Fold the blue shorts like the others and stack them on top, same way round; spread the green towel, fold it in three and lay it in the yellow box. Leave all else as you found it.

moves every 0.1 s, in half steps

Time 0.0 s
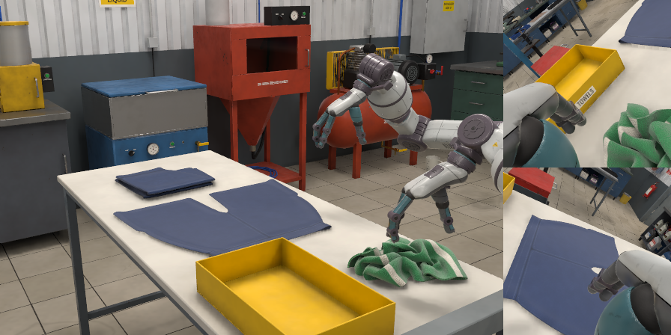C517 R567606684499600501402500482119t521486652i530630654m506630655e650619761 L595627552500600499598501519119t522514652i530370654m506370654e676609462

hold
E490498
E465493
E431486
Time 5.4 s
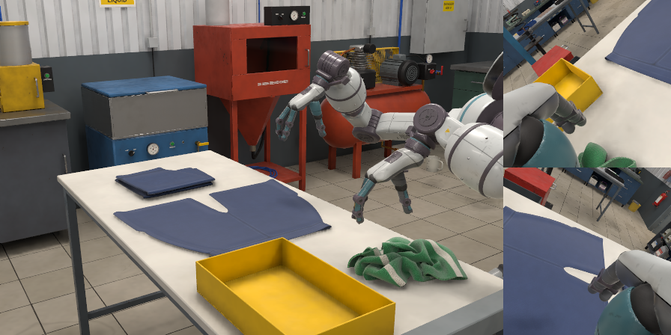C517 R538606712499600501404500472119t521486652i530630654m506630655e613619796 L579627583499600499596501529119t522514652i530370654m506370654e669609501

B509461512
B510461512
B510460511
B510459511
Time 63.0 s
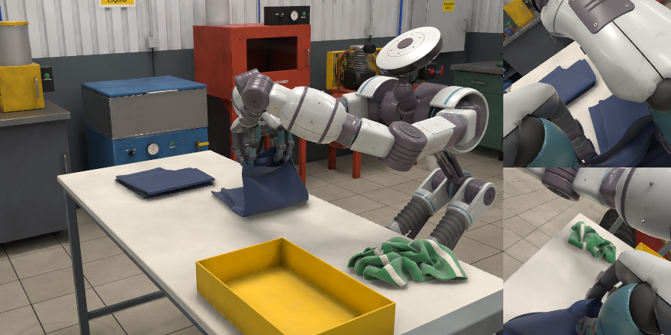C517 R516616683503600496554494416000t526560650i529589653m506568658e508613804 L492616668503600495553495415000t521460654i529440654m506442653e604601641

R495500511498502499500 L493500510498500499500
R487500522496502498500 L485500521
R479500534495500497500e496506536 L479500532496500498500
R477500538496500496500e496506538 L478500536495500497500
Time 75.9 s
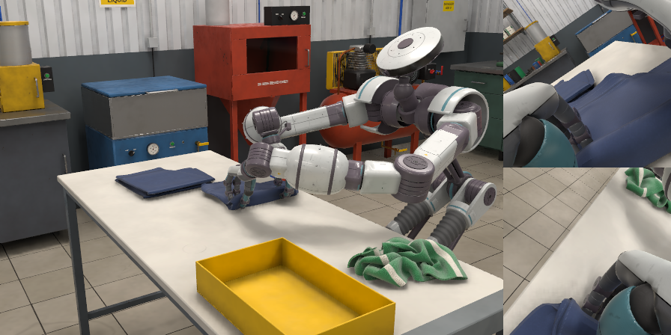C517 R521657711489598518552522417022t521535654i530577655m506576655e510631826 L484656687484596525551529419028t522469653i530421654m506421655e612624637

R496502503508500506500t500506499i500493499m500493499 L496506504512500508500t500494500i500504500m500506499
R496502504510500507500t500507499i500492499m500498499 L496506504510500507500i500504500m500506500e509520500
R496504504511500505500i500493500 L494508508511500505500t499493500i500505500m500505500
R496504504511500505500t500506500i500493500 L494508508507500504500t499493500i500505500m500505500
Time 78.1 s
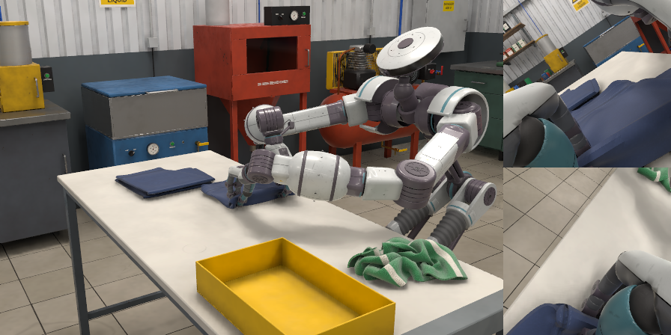C517 R520656712483595528550533420004t521547653i530570655m506573655e509628822 L483656689480593532549537422004t521462653i525437654m506438655e613629637

hold
R499500502 L497502501t503468489
R499496502 L499498502498500499500
R499490502 L498494504
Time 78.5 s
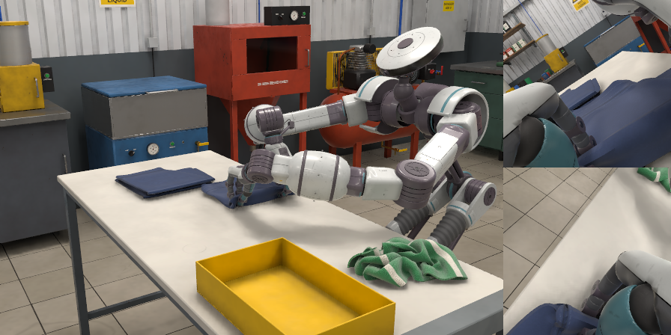C517 R520656712483595528550533420004t521547653i530570655m506573655e509627822 L483655688480593531550537421003t523462654i532437655m507438655e613628637

R497486501e497486501 L498490504498500499500
R497484501 L498486504496500498500
R499480502m500490496 L499482502
R499476502 L499478502496502498500
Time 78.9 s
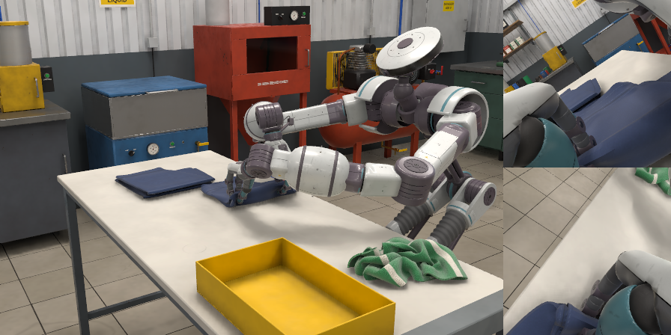C517 R520653712483595528550533420004t522547653i530570655m506572654e508625822 L483653689481594530550535421003t523461654i533437655m507438655e612626637

R498472504498500499500 L499476502496500498500
R497470505496500498500 L496470507496500496500e488466501
R495466511493500496500 L496466509494500495500
R491460513494500495500 L491456513491500496500
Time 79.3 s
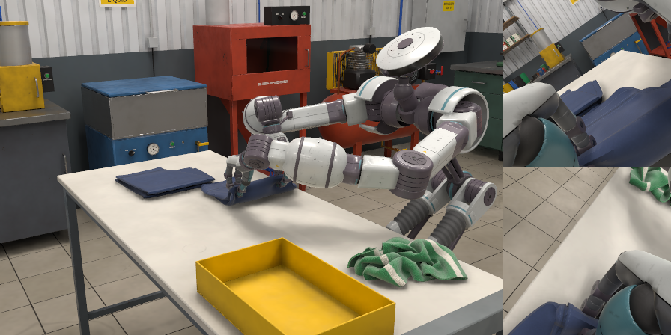C517 R519646713484596525551530419004t522547653i530570655m506571654e508623823 L482647690483595526551531420003t523461654i533437655m507438655e610620638

R489454517494500495500 L490456515489500495500
R487452516493500496500 L488450519491500496500
R487450521491500496500 L487450521492500494500
R487450522492500494500e498482526 L487448522492500494500e472448520
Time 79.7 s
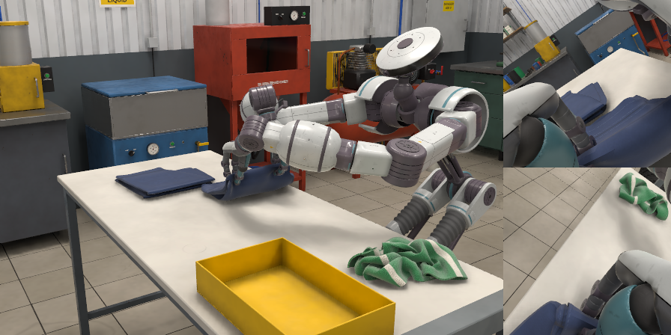C517 R517636716488597520552523418004t522547653i530570655m506571654e508621827 L480637693487597520552524418003t523461654i533438655m507438655e605612640

R485450521494500495500 L486450524491502496500
R483450525494500495500 L484450523491500496500
R484452528494500495500 L482452527491500496500
R481452529493500496500 L480450530491500496500
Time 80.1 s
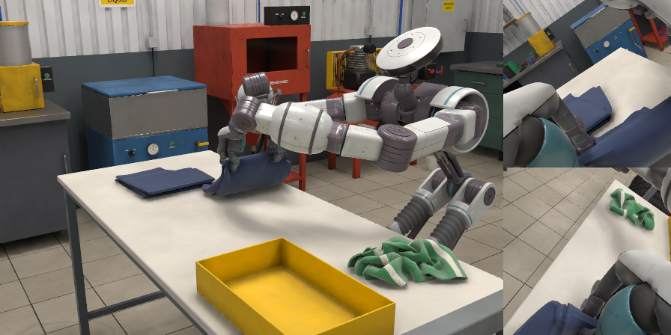C517 R514626721492599515553517417004t522547653i530570655m506572654e508617833 L477626698491599514552517417003t523461654i533438655m507438655e599602646

R480450530493500496500 L481450533491500496500
R479448532494500495500 L481448533494500495500e468450538
R480450530494500495500 L481448533493500496500
R481450529493500496500 L481450529491500496500
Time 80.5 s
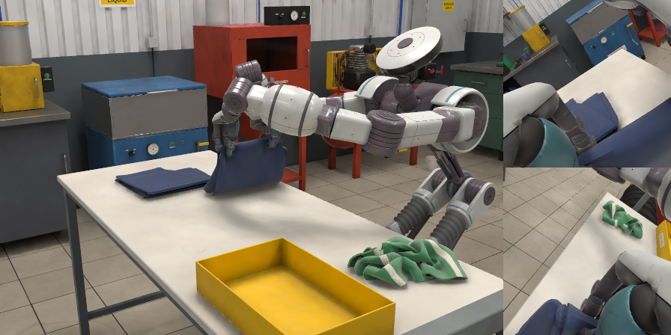C517 R510616728495599509553510416004t522547653i530570655m506572654e508615838 L473616705494599509553511416003t523461654i533438655m507438655e592592653

R482452527493500496500 L483452525493500496500
R484452523496500496500i499479491e500478518 L486450524495500497500
R485452521497500496500 L487452522495500497500
R487452521496500498500 L487452521495500497500e481460538
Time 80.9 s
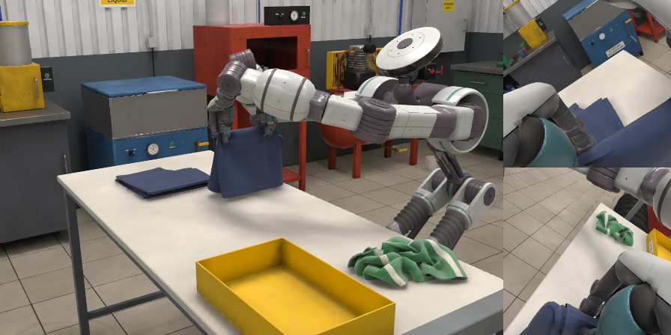C517 R506606733498600505553506416003t522547653i532569655m506572655e508611841 L470606710497600505553506415003t523461654i533438655m507438655e587584662

R488454519496500498500 L487454521e479460538
R489456517496500498500 L488454519496500498500e483462538
R490454515496500498500 L489456517496500498500
R492460516 L492460516496500498500
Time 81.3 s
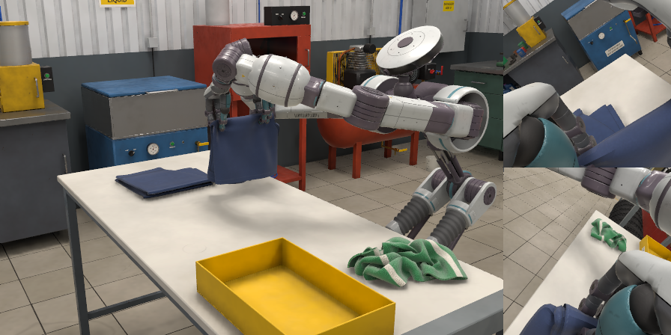C517 R504596737499600502553502416003t523547653i533569655m506572655e508606842 L468596714499600502553503415003t523461654i533438655m507438655e583577670

R491462513498500499500 L491464513496500498500
R491464509498500499500 L492464512496500498500
R493466510498500499500 L493466510496500500500
R496478507498500499500 L496478507
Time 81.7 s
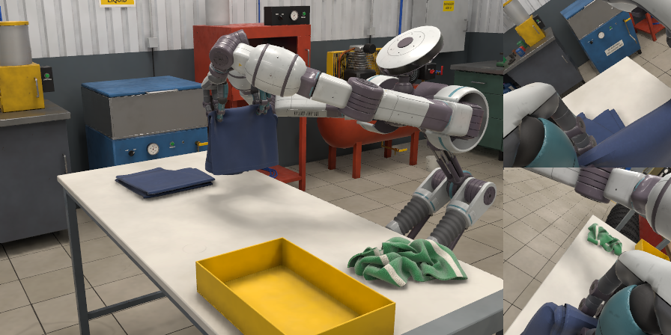C517 R502588739500600501553501415003t523547653i533569655m506572655e508603842 L466589716500600500553500415003t523461654i533438655m507438655e580572677

hold
hold
hold
hold
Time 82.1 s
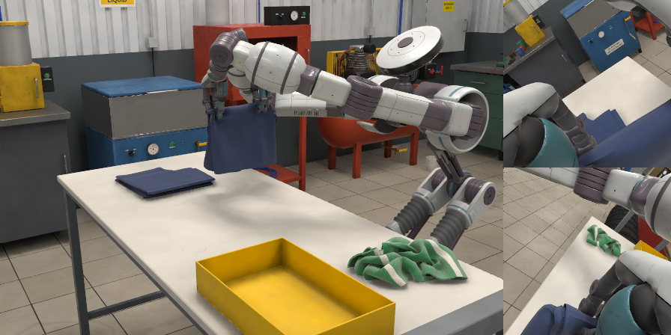C517 R502588739500600500553500415003t523547653i533569655m506572655e508603842 L466588716500600500553500415003t523461654i533438655m507438655e580571678

hold
hold
hold
hold
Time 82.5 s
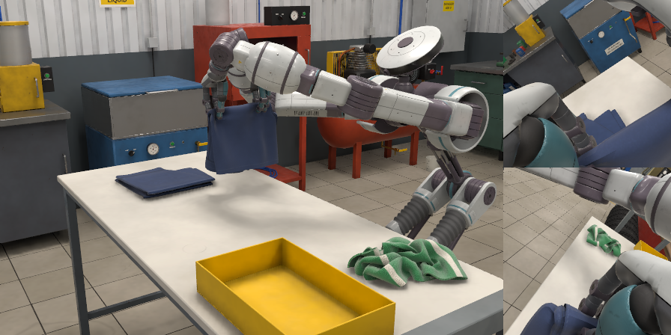C517 R502588739500600500553500415003t523547653i533569655m506572655e508603842 L466588716499600500553500415003t523461654i533438655m507438655e580571678

hold
hold
hold
hold
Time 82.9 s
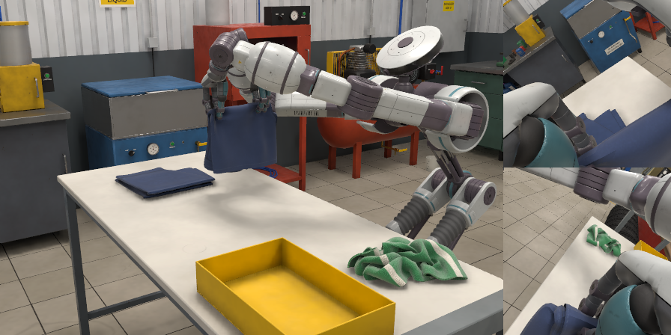C517 R502588739500600500553500415003t523547653i533569655m506572655e508603842 L466588716499600500553500415003t523461654i533438655m507438655e580571678

hold
hold
hold
hold
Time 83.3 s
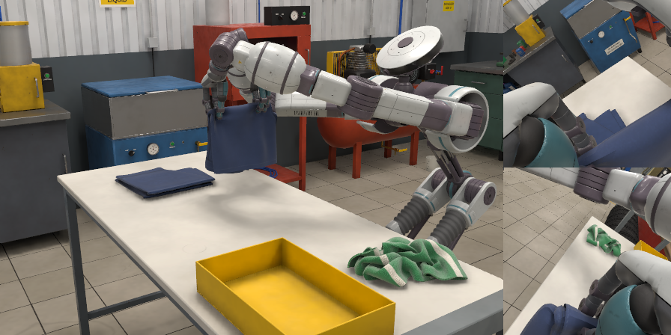C517 R502588739500600500553500415003t523547653i533569655m506572655e508603842 L466588716499600500553500415003t523461654i533438655m507438655e580571678

hold
hold
hold
hold
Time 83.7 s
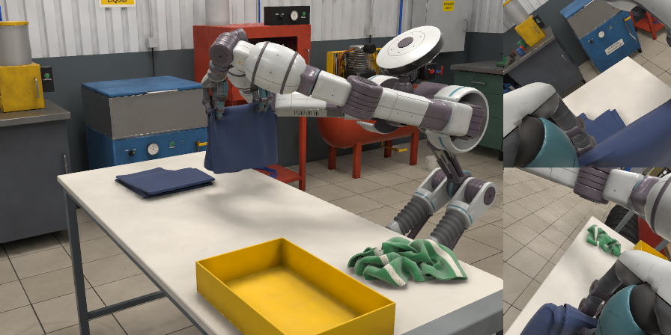C517 R502588739500600500553500415003t523547653i533569655m506572655e508603842 L466588716499600500553500415003t523461654i533438655m507438655e580571678

hold
hold
hold
hold
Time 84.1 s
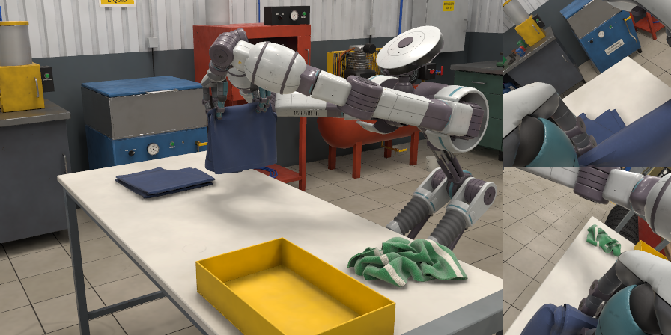C517 R502588739500600500553500415003t523547653i533569655m506572655e508603842 L466588716499600500553500415003t523461654i533438655m507438655e580571678

hold
hold
hold
hold
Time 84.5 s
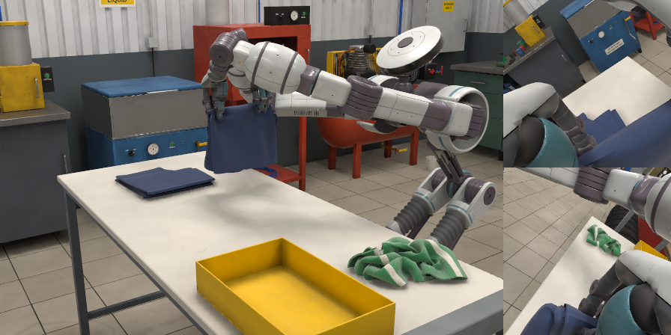C517 R502588739500600500553500415003t523547653i533569655m506572655e508603842 L466588716499600500553500415003t523461654i533438655m507438655e580571678

hold
hold
hold
hold
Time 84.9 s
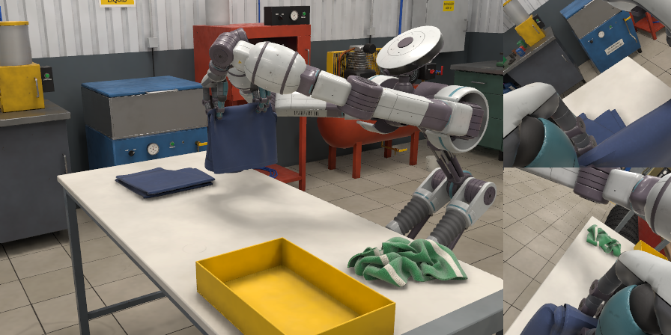C517 R502588739500600500553500415003t523547653i533569655m506572655e508603842 L466588716499600500553500415003t523461654i533438655m507438655e580571678

hold
hold
hold
hold
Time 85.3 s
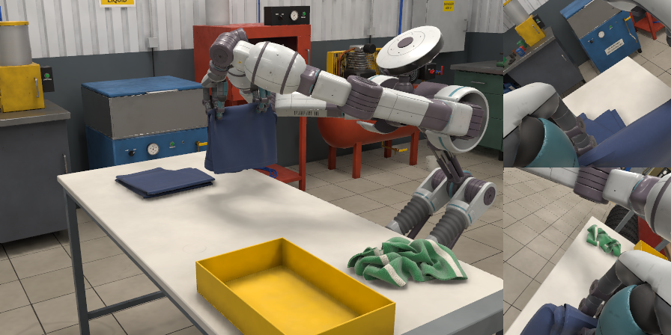C517 R502588739500600500553500415003t523547653i533569655m506572655e508603842 L466588716499600500553500415003t523461654i533438655m507438655e580571678

hold
B501497500
B503494500
B505490500
